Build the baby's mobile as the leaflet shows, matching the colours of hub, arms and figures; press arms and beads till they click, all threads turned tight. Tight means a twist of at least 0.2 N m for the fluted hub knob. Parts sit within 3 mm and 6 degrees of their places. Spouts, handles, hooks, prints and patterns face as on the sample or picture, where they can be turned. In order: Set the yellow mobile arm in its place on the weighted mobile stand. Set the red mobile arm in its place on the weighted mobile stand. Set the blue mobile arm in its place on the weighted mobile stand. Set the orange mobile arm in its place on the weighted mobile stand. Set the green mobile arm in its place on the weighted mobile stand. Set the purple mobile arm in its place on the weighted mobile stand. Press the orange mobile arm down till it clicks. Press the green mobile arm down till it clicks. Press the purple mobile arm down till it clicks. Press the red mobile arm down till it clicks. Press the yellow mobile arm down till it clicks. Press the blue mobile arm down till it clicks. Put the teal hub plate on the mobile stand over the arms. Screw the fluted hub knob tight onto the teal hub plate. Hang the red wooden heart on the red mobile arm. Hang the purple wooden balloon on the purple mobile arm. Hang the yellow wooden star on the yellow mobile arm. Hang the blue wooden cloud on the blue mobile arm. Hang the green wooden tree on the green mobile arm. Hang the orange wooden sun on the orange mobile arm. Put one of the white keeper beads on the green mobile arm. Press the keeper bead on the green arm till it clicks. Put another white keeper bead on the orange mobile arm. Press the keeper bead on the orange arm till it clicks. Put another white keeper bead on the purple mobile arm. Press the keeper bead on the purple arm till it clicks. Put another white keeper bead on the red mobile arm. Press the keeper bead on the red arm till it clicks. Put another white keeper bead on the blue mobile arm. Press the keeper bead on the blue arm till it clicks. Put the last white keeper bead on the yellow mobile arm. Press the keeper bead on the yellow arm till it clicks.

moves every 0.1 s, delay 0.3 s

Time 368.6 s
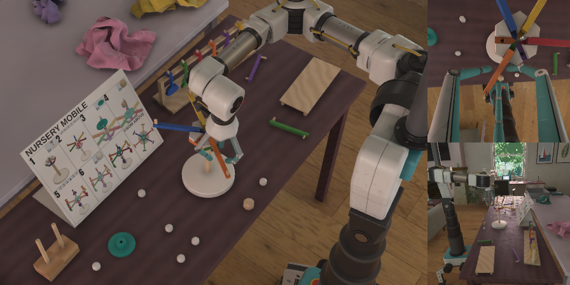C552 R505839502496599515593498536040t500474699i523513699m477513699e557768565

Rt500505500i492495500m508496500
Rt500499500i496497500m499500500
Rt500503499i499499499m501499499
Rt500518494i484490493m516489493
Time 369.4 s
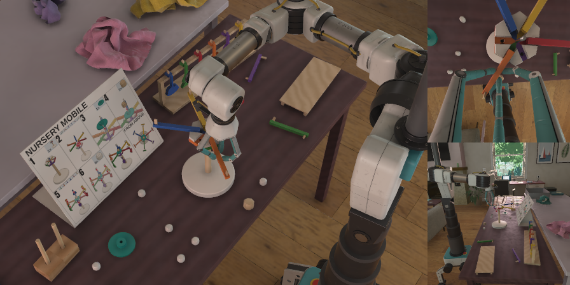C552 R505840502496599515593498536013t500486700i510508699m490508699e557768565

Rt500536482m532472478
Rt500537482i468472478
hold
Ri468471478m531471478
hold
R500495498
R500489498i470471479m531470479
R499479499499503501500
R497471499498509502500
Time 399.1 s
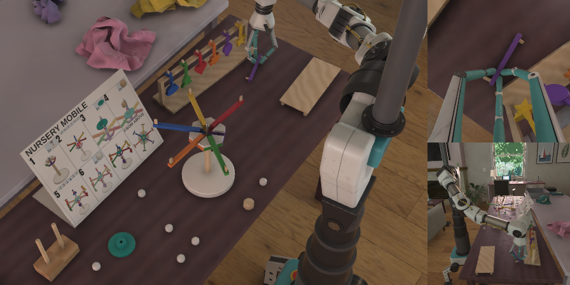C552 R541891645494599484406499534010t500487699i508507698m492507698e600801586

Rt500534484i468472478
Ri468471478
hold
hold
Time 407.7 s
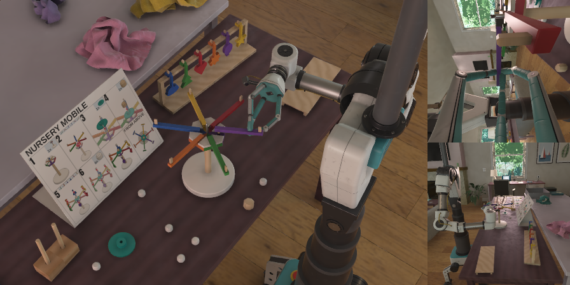C552 R528833517463503407552584482007t500490698i510505698m506508693e633839541

R500508499501500501500t501531486i456477473
R500507498t501531486
R500505499t501531485
Rt501531485i454480472
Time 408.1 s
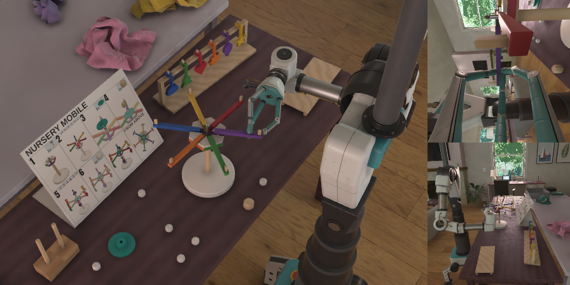C552 R528836517463503407551584482008t500490698i511504698m507507693e633840540

R500500499500500500500t501531486
hold
hold
hold
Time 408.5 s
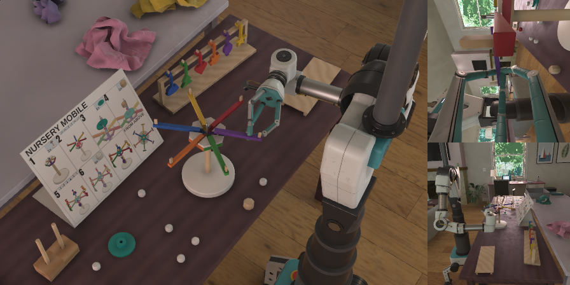C552 R528838517463503407550585483009t500490698i511503698m508507693e633840540

R501499498500500499500t501531486i453481472
R501499498500500497500t501531486
R501498498500500496500t501531487
R501498499500500495500t501531487i452481472
R501498499499501494500t501531487
R501498499499501493500t501531486
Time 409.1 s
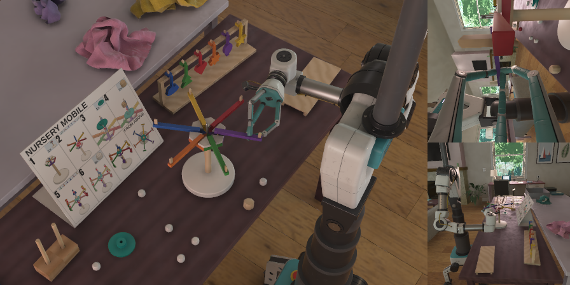C552 R528838517463503407550585483009t500490698i511503698m508507693e633840540

R501498498499501494500t501531486i452482471
R500498498500500496500t501531486
Rt501530486
R500499499500500499500t501530486i451482471
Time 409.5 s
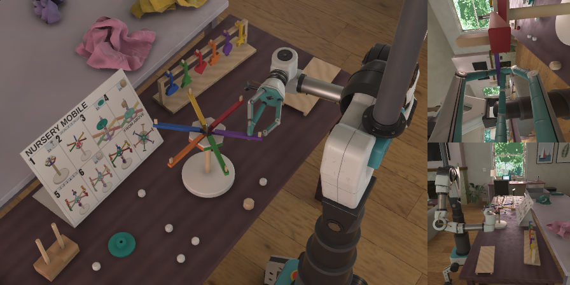C552 R529838517462505408556581481009t500490698i511503698m508507693e634839541

Rt501530487
Rt502530487i451483471
Rt502530487
Rt501515494i473490488m512487492
R501499498501500501500t500499500i500500501m501500500
R501500498502500503500m499500500
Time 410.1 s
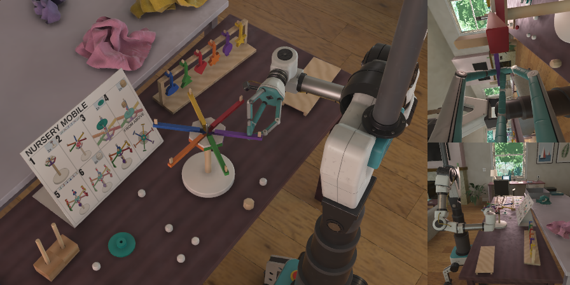C552 R529838517462506408558579481009t500490698i511503698m508507693e634839542

R500501499503499506500t500499500i500501500m498501500
R500502499504499509500i498500499m499499500e496504495
R500502499505499513500i499500499m498500500
R500503499506499516500t500495500i503502499m493502501
R500503498507499518500t500492501i503504500m485503504
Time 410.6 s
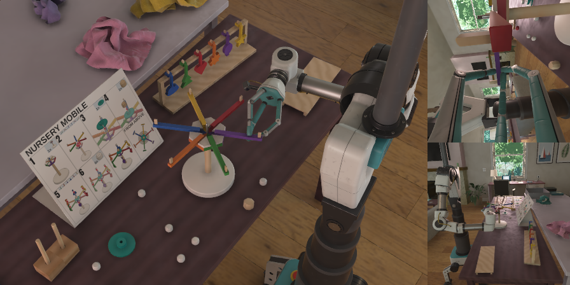C552 R529838517462506408556581483013t500487698i514504700m507509693e634839541

R500503498507499518500t500492500i503504500m484502504
R500502498507499517500t500494501i504505501m484502504
R501501499506499514500t500496500i505505500m487502502
R501500499504499511500t500497501m490502502
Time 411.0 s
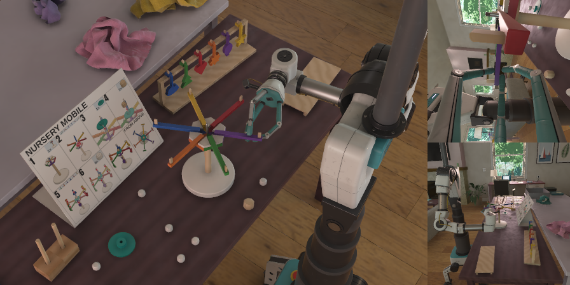C552 R529840517463506407541590489017t500482699i516506699m500510694e633841539

R500500499503499507500m494501501
hold
hold
hold
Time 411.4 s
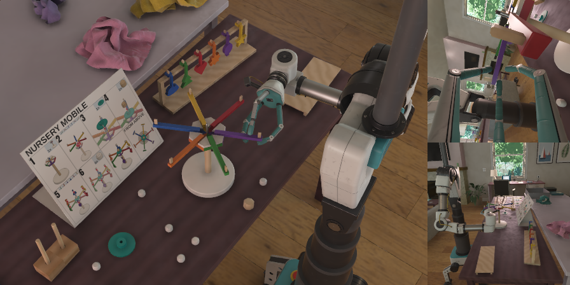C552 R529840517463506407525597496034t500475699i521512699m481513699e632842537

R503499505
R506499511
R508499517
R509498520e506490515
R510495521502500500500e512484523
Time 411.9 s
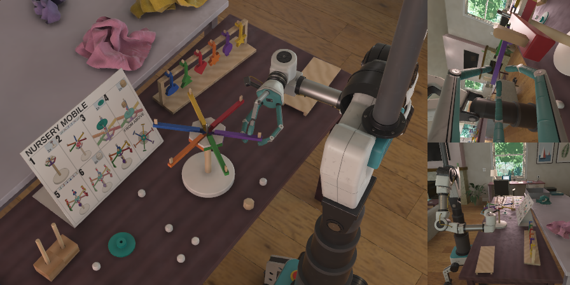C552 R529841518463506407522598497037t500474700i522512699m479513699e631842537

R512490520506500498500e516480527
R512474505516500494500
R510457488526500490500
R507445474534500487500
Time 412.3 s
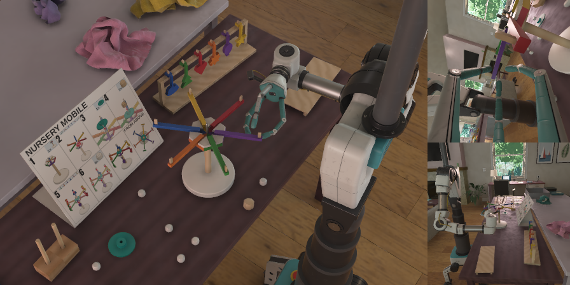C552 R532840524463506407522598498037t500474700i522512699m479513699e633839542

R504444470537500486500
R498454474534500487500
R492466480529500489500e474447561
R489475484524501490500e465449554
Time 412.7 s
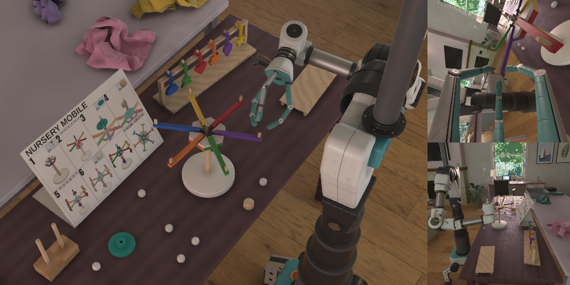C552 R535831524465533412532592522037t500474700i522512699m479513699e640828554

R485482488522501491500e455458545
R480488491521501492500e441473532
R475492494521500492500
R472494495522500492500
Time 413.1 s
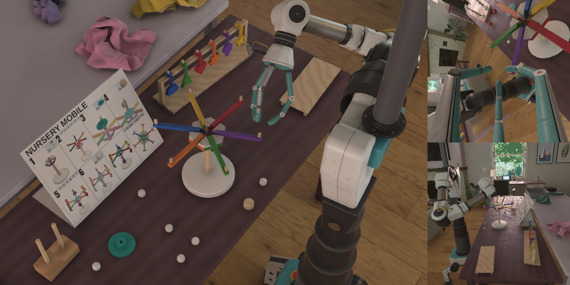C552 R534821518472564429543575551037t500474700i522512699m479513699e632811575

R465497496525500491500
R457500497529500489500
R451502498531500488500e393473491
R450504498531500489500e404460488
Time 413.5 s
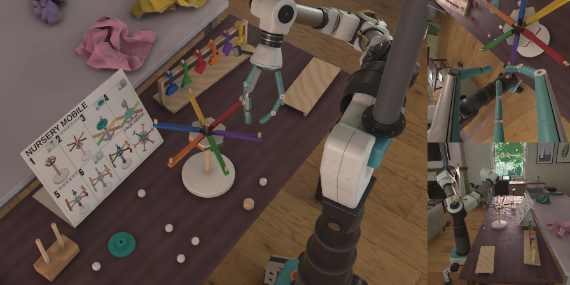C552 R527818517481585450551552569037t500474700i522512699m479513699e608804585

R458505498527500491500e427457489
R471506499520500494500e454466493
R483505500512501497500e476479496
R493503500e491490499
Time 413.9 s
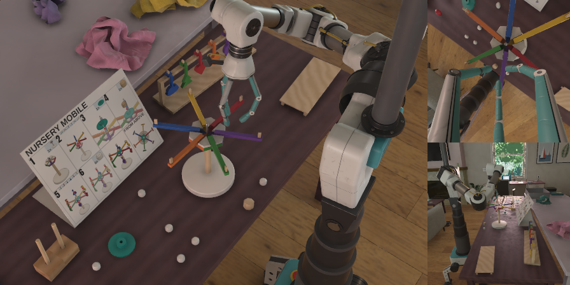C552 R512820519494598481556519581037t500474700i522512699m479513699e572796583

R498501500502500500500
hold
hold
hold
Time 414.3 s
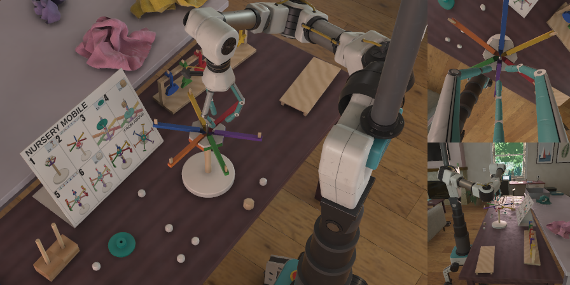C552 R505823521500600500557500582037t500474700i522512699m479513699e559787581

Rt500501500i500500501
Rt500517502i496499503m504497503
Rt500547501i488497509m509493509
Rt500575490i481495511m516490512
Rt500582472i478493508m519488508
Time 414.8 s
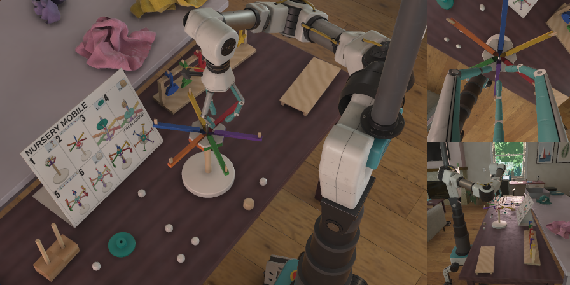C552 R505823521500600500556500583037t500474700i522512699m479513699e559786581

Rt500552475i484495503m514491503
Rt500521487
Rt500504497i497499499m503500500
Rt500494504i495495495m505500496
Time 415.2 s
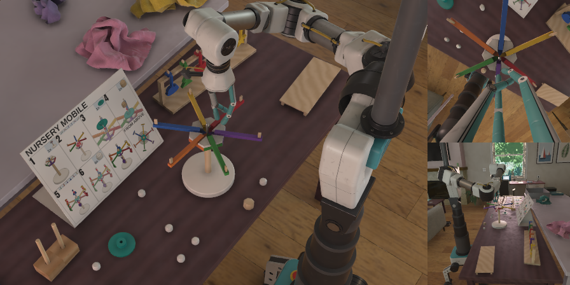C552 R505823521500600500556500583030t500538697i509510711m488506711e559786581

Rt500470516i503496480m498504480
Rt500443522i510499453m491509453
Rt500440516i516502441m484514442
Rt500459506m485513460
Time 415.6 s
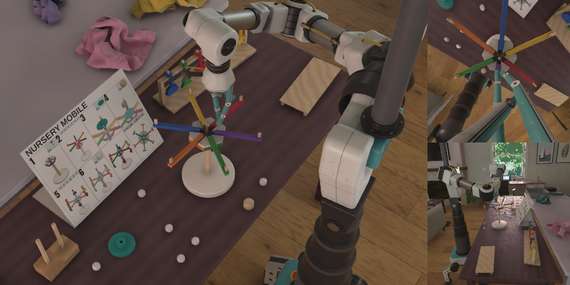C552 R505823521500600500556500583044t500574678i499508712m499497711e559786581

Rt500467509i504503478m494509480
Rt500490501i503501494m498502494
Rm499501498
R501499499
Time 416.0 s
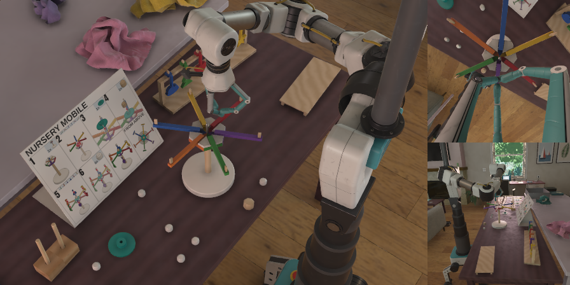C552 R505823521500600500556500583011t500510698i511507652m489506651e559786581

R505499504e511493508
R510500510e520485515
R518501521e534475524
R524503529e546469529
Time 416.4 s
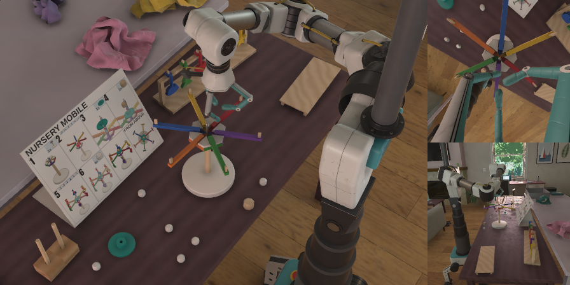C552 R505823521500600500556500583008t500500700i514508646m487508646e559786581

R531503539e561463532
R534505543e567467528
R531512539e564480521
R524520529
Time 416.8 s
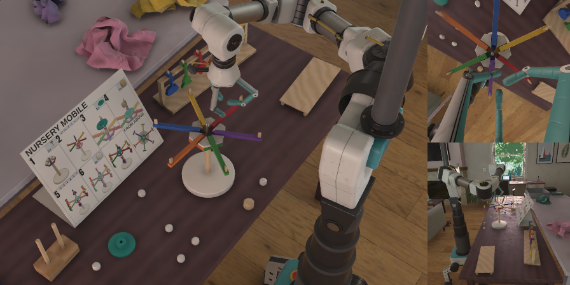C552 R509824527500600500556500583008t500500699i514508646m487508646e567780587

R514526517
R505527508
R500522502
R498515501
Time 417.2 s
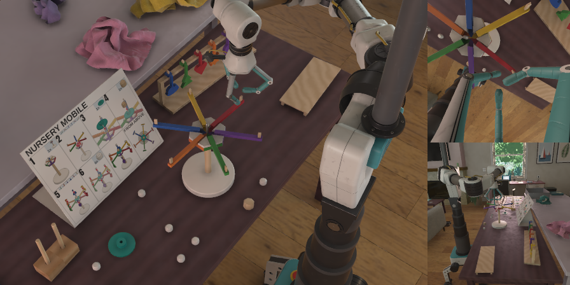C552 R519826539499600500556500583008t500500699i514508646m487508646e588771595

R497508501
R497503501
hold
hold
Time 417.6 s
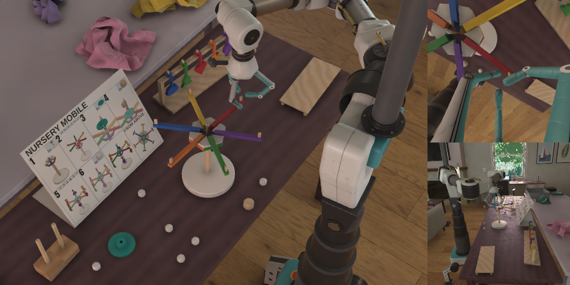C552 R521835543500600500556500583008t500500699i514508646m487508646e592774595

hold
hold
R499498500
R498498500
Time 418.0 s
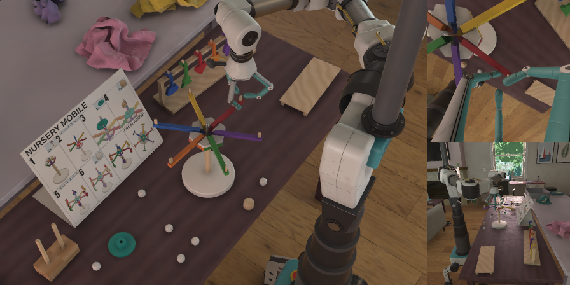C552 R520837543500600500556500583008t500500699i514508646m487508646e591775595

hold
R499499499
hold
hold
R502493498
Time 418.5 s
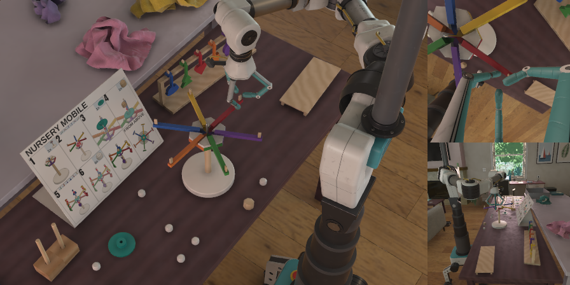C552 R520836544500600500556500583008t500500699i514508646m487508646e591775595

R502486496
R500475494
R494469490
R480470479
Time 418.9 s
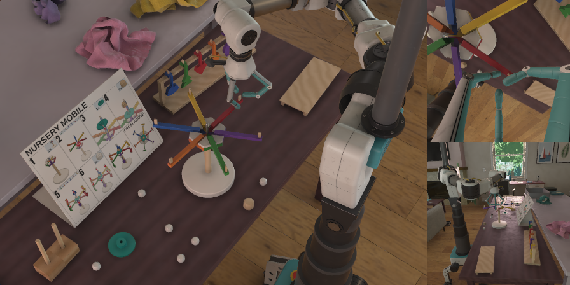C552 R520836544500600500556500583008t500500699i514508646m487508646e591774595

R467477467e450494489
R457485457e439487484
R453489453e437486480
R452492453e438488475
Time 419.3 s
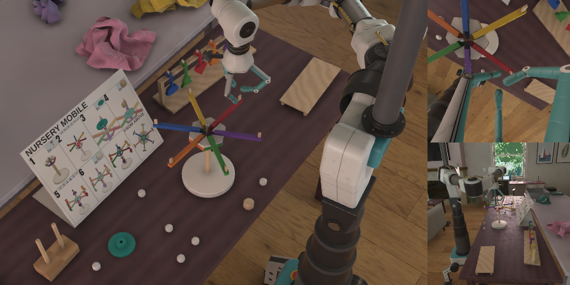C552 R516827540499600500556500583008t500500699i514508646m487508646e586772594

R452495453e442487473
R451498454e446486470
R451500455e449489467
R451503455e452493465
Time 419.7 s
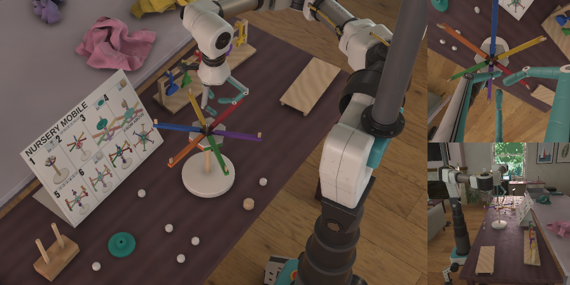C552 R502823527500600500556500583008t500500699i514508646m487508646e563768587

R452507456e456501463
R459513462e464504467
R469520470
R482527482
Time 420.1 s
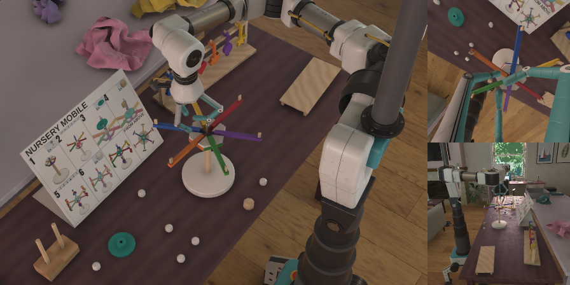C552 R483824510501600500556500583008t500500699i514508646m487508646e544764576

R492528491
R500523496
R503516497
R504508496
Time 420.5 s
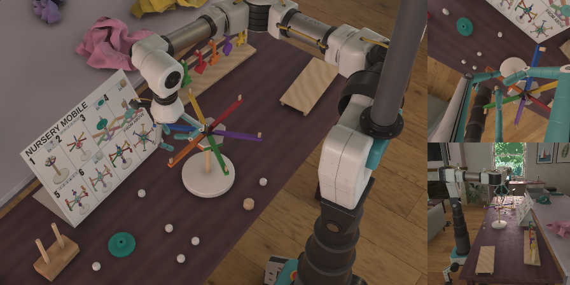C552 R473830501501600500556500583008t500500699i514508646m487508646e533766566

R504504496
R503501496
hold
hold
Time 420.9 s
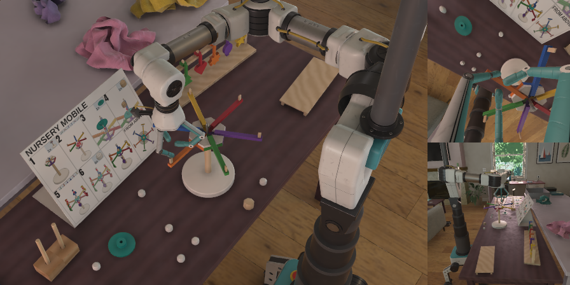C552 R473836501500600500556500583008t500500699i514508646m487508646e533769565

hold
R501499498
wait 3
R500493499
R499486501
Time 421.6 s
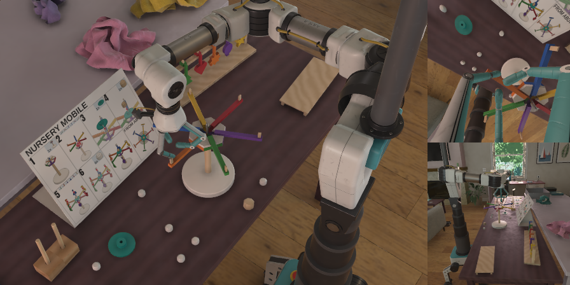C552 R474837500500600500556500583008t500500699i514508646m487508646e533770565

R503476504
R509471508
R523478519
R536491529
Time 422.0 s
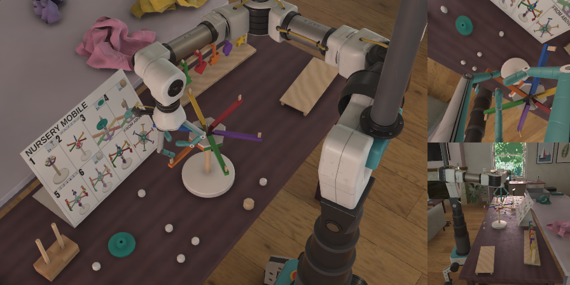C552 R473834500500600500556500583008t500500699i514508646m487508646e533769565

R544502536
R543507534
R531512524
R517517512
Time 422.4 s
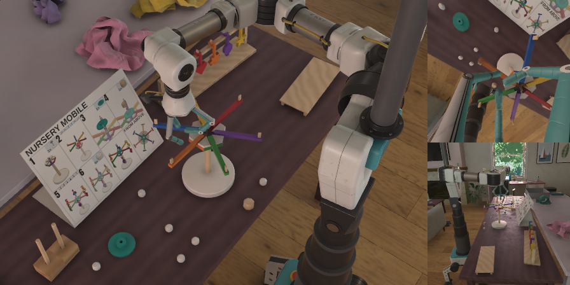C552 R479828506499600500556500583008t500500699i514508646m487508646e539766571

R506519504
R501519499
R500517499
R501517499t500499501
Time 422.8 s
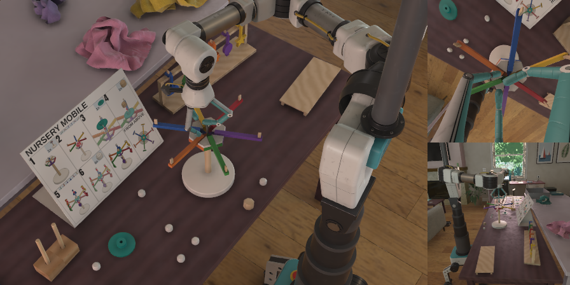C552 R492833516499600500556501583008t500500699i514508646m487508646e551768581

R502517501
Rt500497502
Rt500496503
Rt500495504
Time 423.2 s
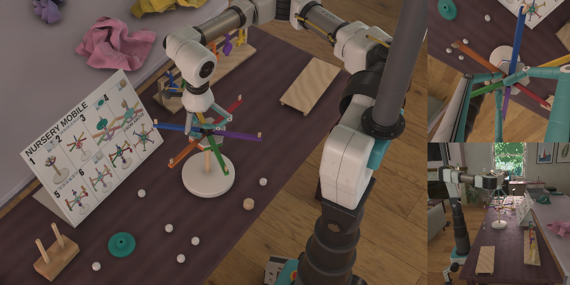C552 R491836515499600500556501583011t500504697i514508646m487508646e551770580

Rt500494505
hold
R504511503t500493506
R504505503t500492506
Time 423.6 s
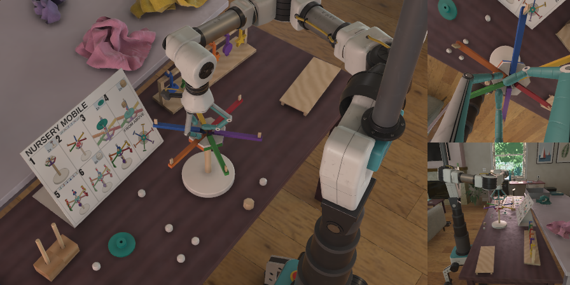C552 R491836514499600500556501583012t500506695i514508646m487508646e551770580

R503498503t500492506
R503491502t500491506
R508487499t500492505
R518485495
R524490493t500502498
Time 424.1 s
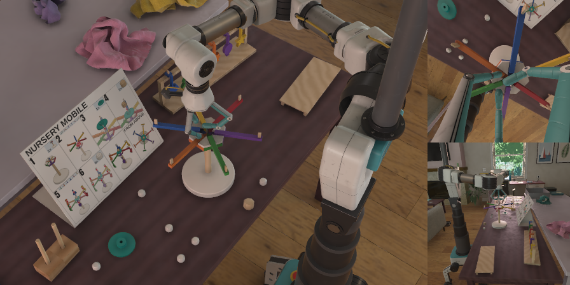C552 R491835515499600500556501583010t500502699i514508646m487508646e552770581

R522502494t500505496
R514513496t500505497
R507518497
R502518498
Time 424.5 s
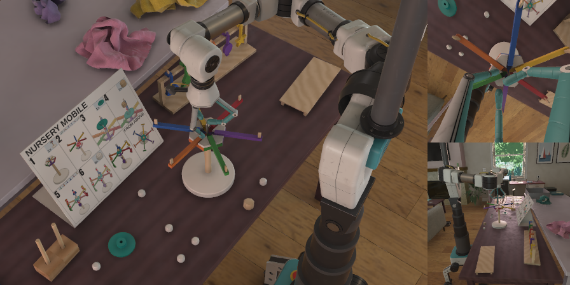C552 R496831515499600500556500583012t500495703i514508646m487508646e553768582

R501517498
R502517500
R502517501t500495502
Rt500494503
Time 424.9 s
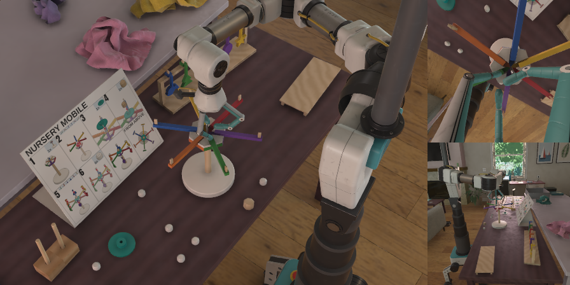C552 R499835514499600500556501583010t500502699i514508646m487508646e555770583

Rt500494503
Rt500494504
R504514503t500493505
R504513503t500492506
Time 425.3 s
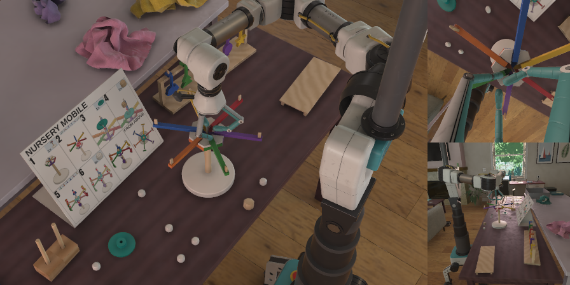C552 R498836513499600500556501583012t500506695i514508646m487508646e555771582

R504508503t500491506
R504501503t500491507
R503494502t500491506
R504488502t500491506
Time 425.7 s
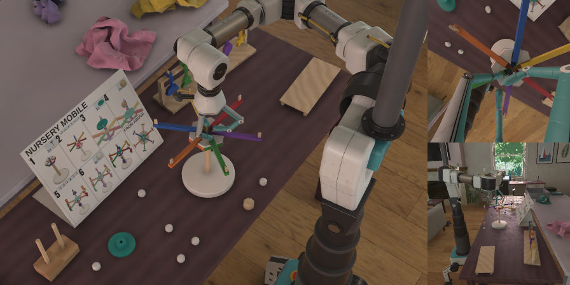C552 R498836513499600500556501583012t500505695i514508646m487508646e555771583

R509485508t500492504
R515486515t500497501
R516496516t500504498
R512508512t500506497
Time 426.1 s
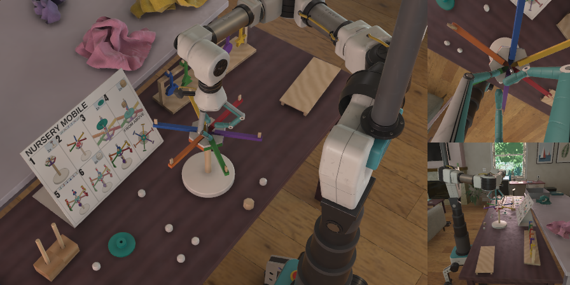C552 R500834514500600500556500583010t500497702i514508646m487508646e555770583

R506516506
R502518501
R501517499t500501499
R501518499
